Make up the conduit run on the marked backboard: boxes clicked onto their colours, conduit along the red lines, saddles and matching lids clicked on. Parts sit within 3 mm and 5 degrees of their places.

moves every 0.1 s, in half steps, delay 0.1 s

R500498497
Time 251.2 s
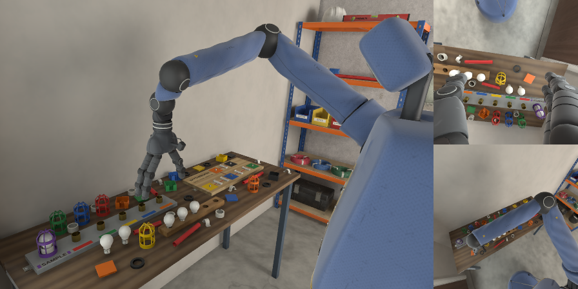C519 R462611464500600500442500418152t500408677i515590678m485590678e547495528

R501494496
R501488496e497494500
R503476497e497482500
R500466497e497470500
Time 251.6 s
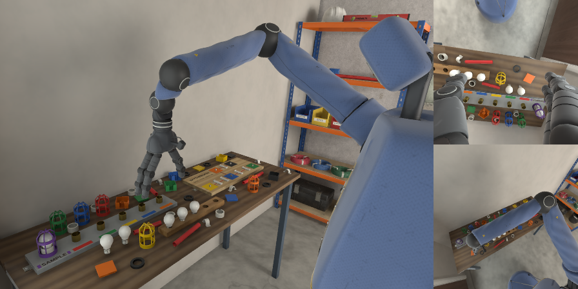C519 R462610464500600499442500418152t500408677i515590678m485590678e547495528

R501458496e497464500
R501450496e498460499
R501446496e500458500
R501450498e497460500
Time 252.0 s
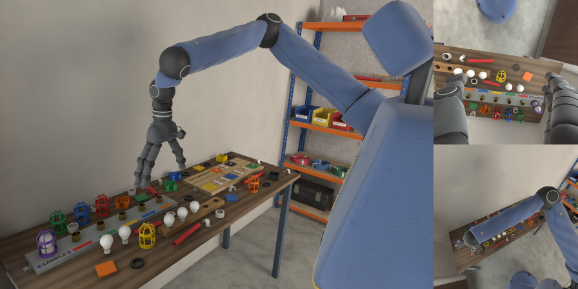C519 R462600464500600500442500418152t500408677i515590678m485590678e547487528

R501454498e497460500
R500458497e496462499
R501456496e496462499
R501456496e497462500
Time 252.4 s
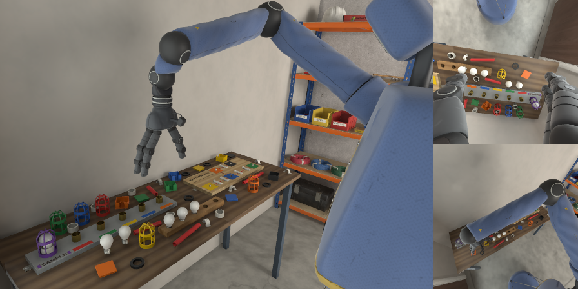C519 R462591464500600499442500418152t500408677i515590678m485590678e547477528

R501456496e497462500
R501456498e497462500
R500456497e496462502
R501456496e496462502
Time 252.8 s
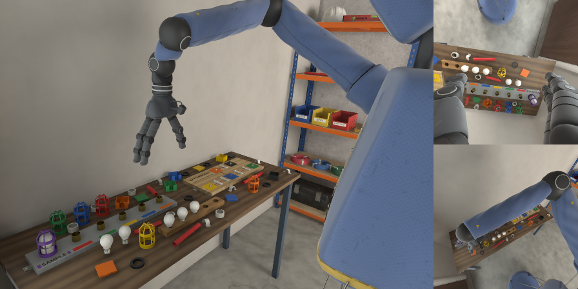C519 R462582464500600500442500418152t500408677i515590678m485590678e547468528

R501454496e497460500
R503454497e497460500
R501454496e497460500
R501454496e497460500
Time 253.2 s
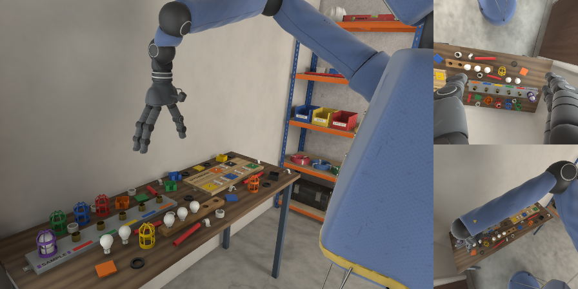C519 R462573464500600500442500418152t500408677i515590678m485590678e547459528

R500456497e496462499
R500454497e497462500
R501458496e497464500
R501460496e497464500
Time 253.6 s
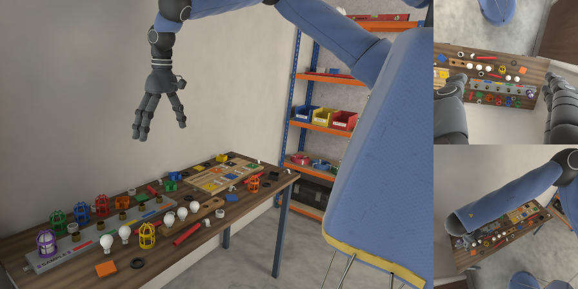C519 R462564464500600499442500418152t500408677i515590678m485590678e547450528

R503462497e496466502
R501464496e493466502
R501472496e493474502
R501484496e494486501
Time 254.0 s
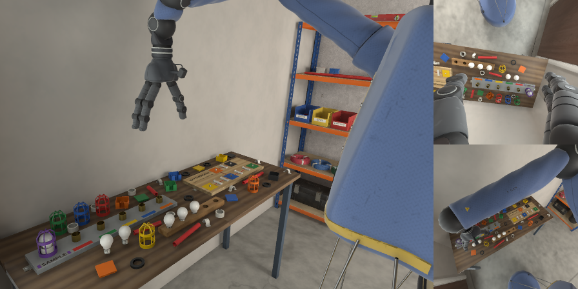C519 R462556464500600500442500418152t500408677i515590678m485590678e547442528

hold
hold
hold
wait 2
B501498502
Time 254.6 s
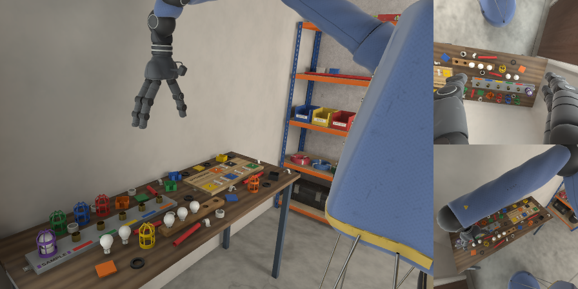C519 R462556464500600500442500418152t500408677i515590678m485590678e547440529

B505491508
B512481517
B518471526
B524463534
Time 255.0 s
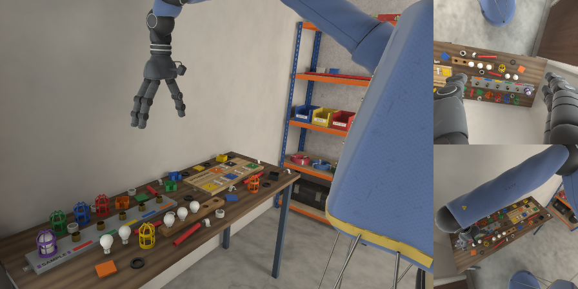C519 R461555463500600500444500417152t500408677i515590678m485590678e544440531

B528456541
B533450546
B534448549
R503496494 B536446550
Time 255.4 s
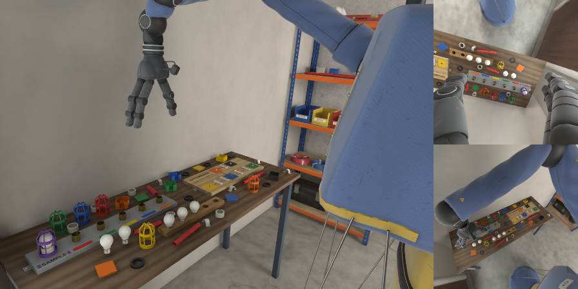C519 R455556467501600500454500411152t500408677i515590678m485590678e530440542

B535446550
B534448548
B531453543
B526459537
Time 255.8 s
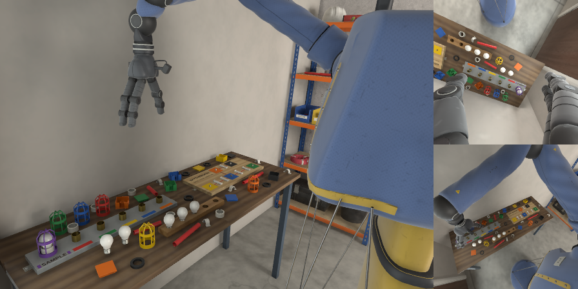C519 R447556469501600500467500405152t500408677i515590678m485590678e511440554

B520468530
B515477522
B509486512
hold
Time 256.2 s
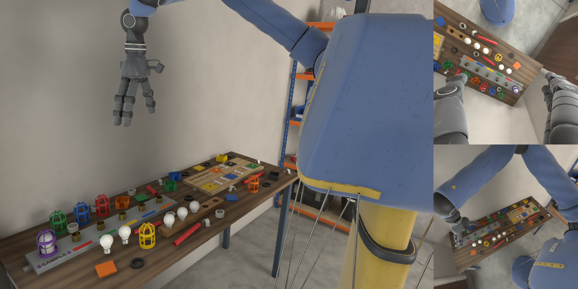C519 R442556469501600500476500403152t500408677i515590678m485590678e497439559

hold
hold
hold
hold
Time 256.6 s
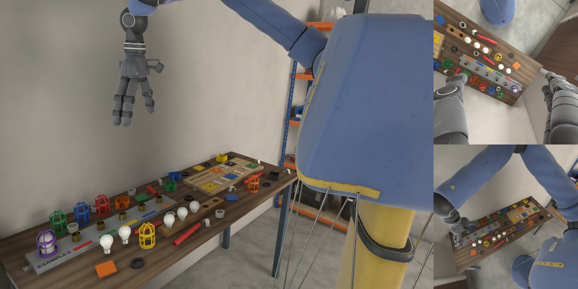C519 R442555468500600500477500403152t500408677i515590678m485590678e497439560

hold
hold
hold
hold
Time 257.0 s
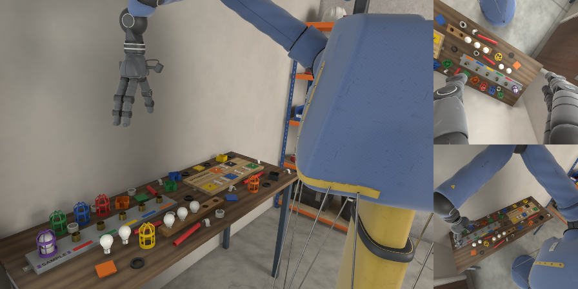C519 R442556470501600500477500403152t500408677i515590678m485590678e497440561

R496514509t500507500i500493500m500493500
R487532526500498500500t500512500i500488500m500488500
R479554544500496500500t500511500i500489500m500489500
R474570556500494500500t500509499i500490499m500490499
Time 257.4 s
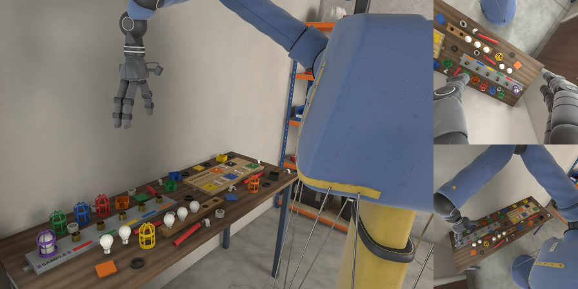C519 R441559472501600500477500403146t500415677i515583679m485583679e496442562

R469584568500492500500t500507499i500489499m500489499e485548538
R465592572501490502500t500506500i500489500m500489500e485550538
R465594572501488502500t500506500i500488500m500488500e485554538
R466594574501486502500t500507500i500487500m500487500e483560539
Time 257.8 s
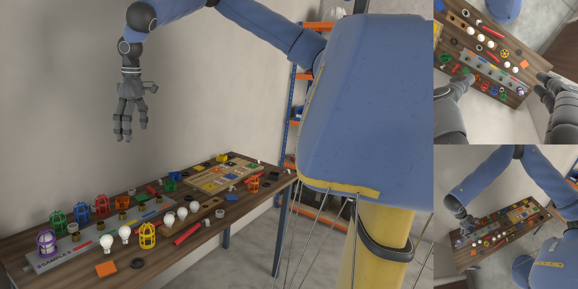C519 R434576486501600500483500401121t500426677i515569678m485569678e493451570

R464594575501486502500t500508500i500488500m500488500e486558536
R464594578501486502500t500508500i500488500m500488500e486556533
R465594577501486502500t500508500i500495500m500495500e487558530
R464594575501486502500t500509500i500495500m500495500e487558526
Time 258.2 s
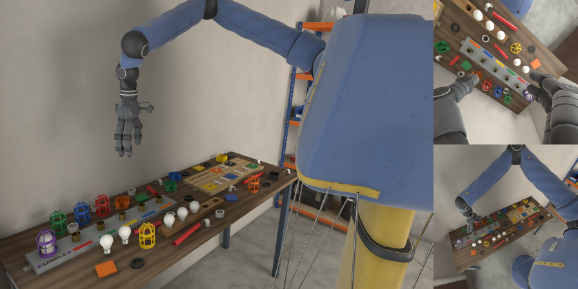C519 R426596502501600500493500400098t500434677i515555678m485555678e490462578

R464596575501486502500t500510500i500496500m500496500e487564526
R464592575499486503500t500510500e487580535
R464592575499486503500t500501500i500497500m500497500e489594541
R465594577501486502500t500512499i500488499m500488499e491604542
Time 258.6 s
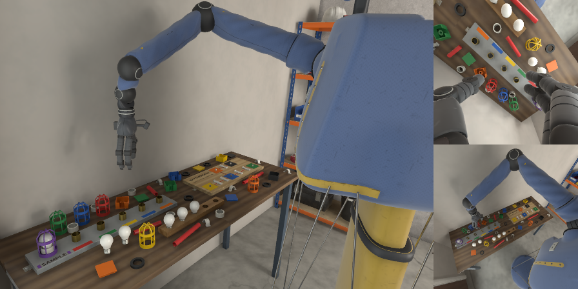C519 R418617518501600500504500400082t500446677i515550678m485550678e488475584

R465596577501488502500t500502500i500498500m500498500e493606536
R466596574501488502500t500513498i500492499m500492499e493598525
R463594573502488503500t500498500i500506500m500506500e498600524
R466594570502490503500
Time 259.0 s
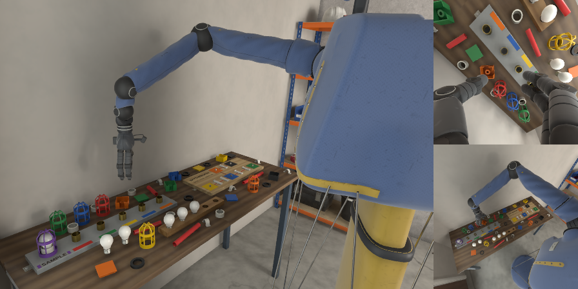C519 R411637535501600499513499401068t500453676i515544678m485544678e487495592

R472588564501492502500
R475576553501494502500e495574498
R482560533501496502500e499574498
R492546518e501558497
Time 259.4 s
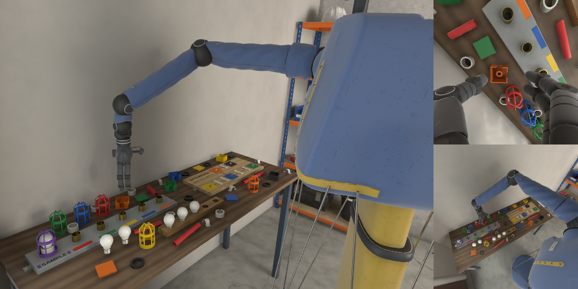C519 R404656549501600499519499402075t500450676i515548678m485548678e486512593

R497528506e499536494
R502520499501498502500
hold
R503502496501500502500
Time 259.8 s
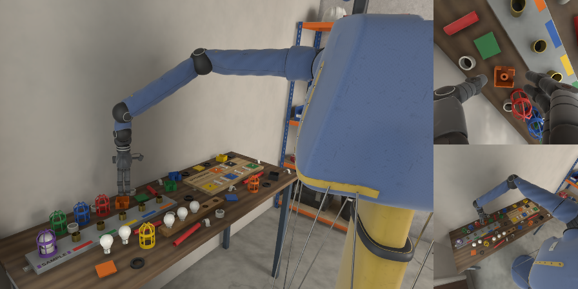C519 R402664552501600500521499402076t500450676i515548678m485549678e486519593

hold
hold
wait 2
R503494496
hold
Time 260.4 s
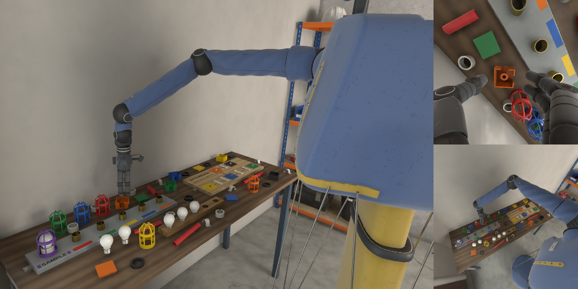C519 R402665552500600500521500402076t500450676i515549678m485549678e486520594

R503494496
hold
hold
hold
R495504503
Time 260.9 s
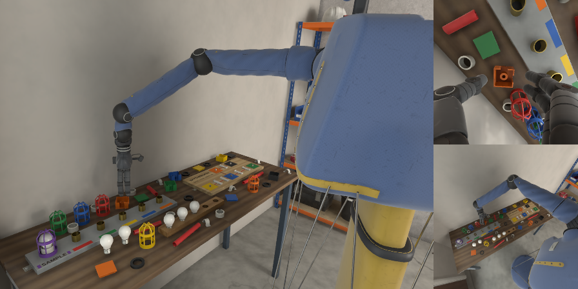C519 R403664552500600500521500402076t500450676i515549678m485549678e486519594

R488514507
R486524508
R489532504
R494536501
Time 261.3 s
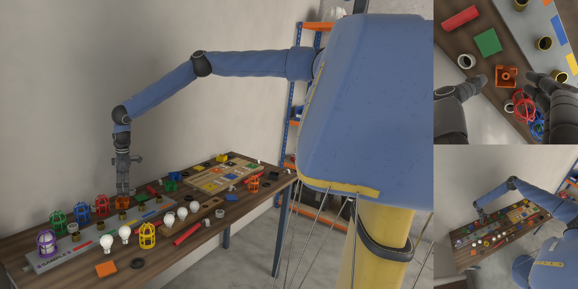C519 R400667553500600500521500402076t500450676i515549678m485549678e486522592

R502538499500502500500
R503534498
R502528499
R501520497
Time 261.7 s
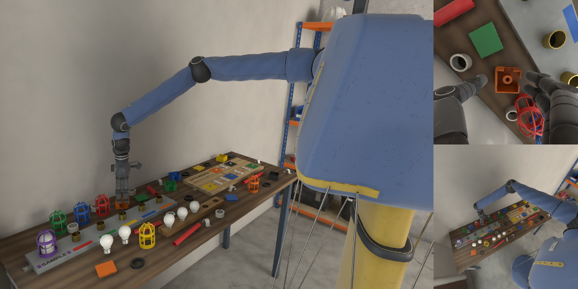C519 R400676554501600500520499402076t500450676i515549678m485549678e485529589

R501512497
R501504497
hold
hold
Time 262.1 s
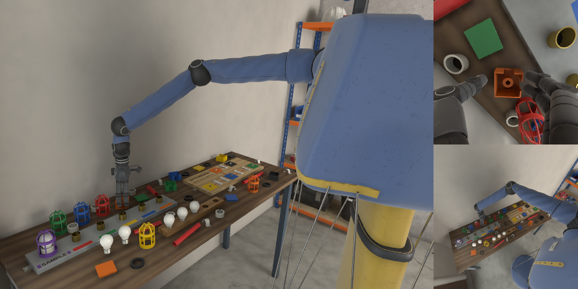C519 R399679554500600500520499402076t500450676i515549678m485549678e485532588

Rt500504500i500496500m500496500
Rt500512500i500488500m500488500
Rt500512500
Rt500511500i500488500m500488500
Rt500508499i500494500m500494500
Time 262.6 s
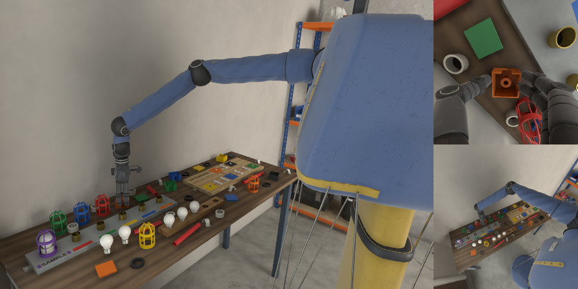C519 R399679554500600500520500402056t500461676i515539678m485539678e485532588

Rt500520495i500486497m500486497
Rt500532489i500477494m500477494
Rt500533488i500474493m500475493
Rt500533488i500472492m500473492
Rt500531489i500473493m500474493
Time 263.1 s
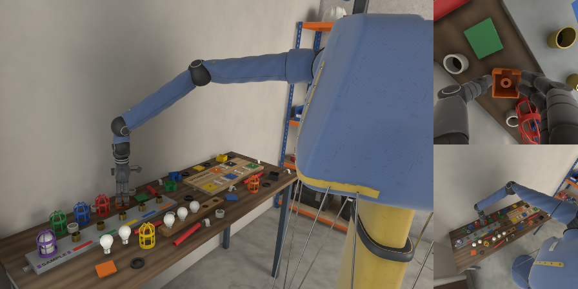C519 R399679554500600500520500402051t500464676i515538678m485537678e485532588

Rt500530490i500474493m500475494
Rm500476494
Rt500529490i500475493
R503492498t500528491m500477494
R503474498
R505452502500498500500e499470507
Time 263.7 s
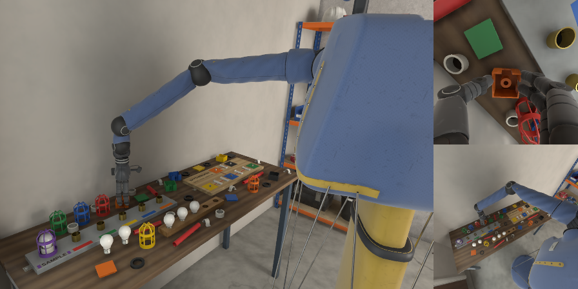C519 R400679554500600500520500402051t500464676i515537678m485537678e485531588

R517434514500496500500e508452526
R532426528500494500500i500476494
R554432550500492500500
R576448570500488500500
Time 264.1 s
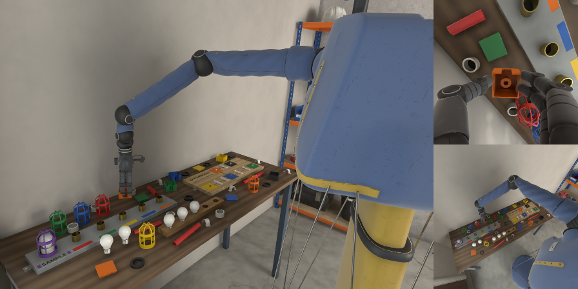C519 R404666558500600500523500403051t500464676i515538678m485537678e487521596

R591466584499486498500
R596478588499486498500
R599490591501484497500e568472588
R599494591501482497500e567470579
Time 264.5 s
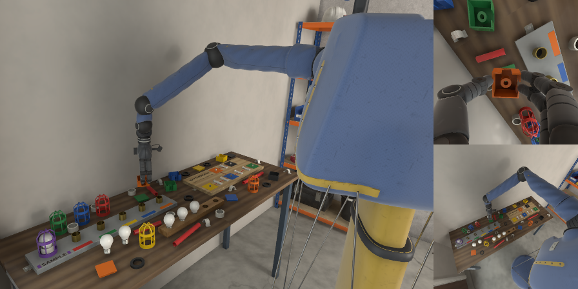C519 R423660575499600500533500405051t500464676i515538678m485537678e501512617

R599496591499482498500e574478578
R599496591499482498500e582484580
R603500593499482498500e582488573
R599496594499480498500
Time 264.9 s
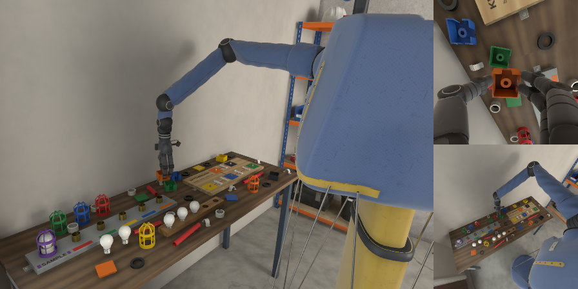C519 R444659595500600499545500411051t500464676i515538678m485537678e518506634

R600498593501480497500
R600496593502480499500
R599496591500482500500e595490559
R599496591499482498500e594490553
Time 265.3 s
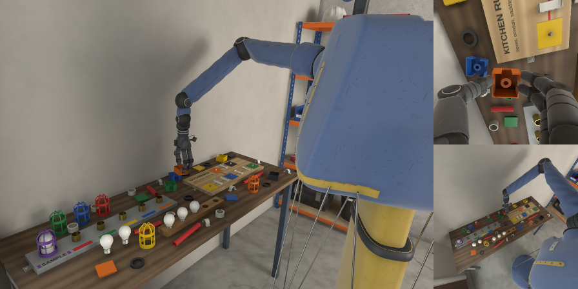C519 R464659615500600499558500418051t500464676i515538678m485537678e538503649

R599496591501482497500e596494549
R600498593502482499500e602500546
R599498591500484500500e607502543
R600498593499486498500e609506539
